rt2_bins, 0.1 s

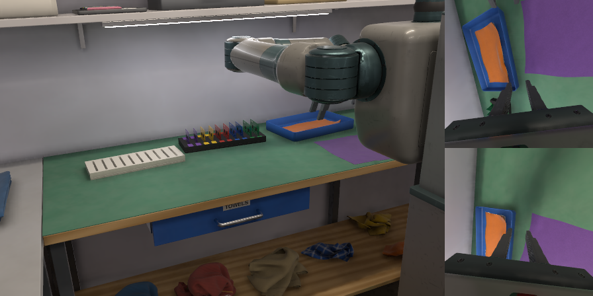R 584 -286 124, 38 2 -92, -92 -4 -38, 38. L 574 -86 122, 38 2 -92, -92 -4 -38, 38. Base. Camera -659 789 534, 87 -35 -34, -39 -92 -4

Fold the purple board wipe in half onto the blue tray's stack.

0 117 127 125 127 139 126 175 119 127 125 128 138 125 174 128 128 128
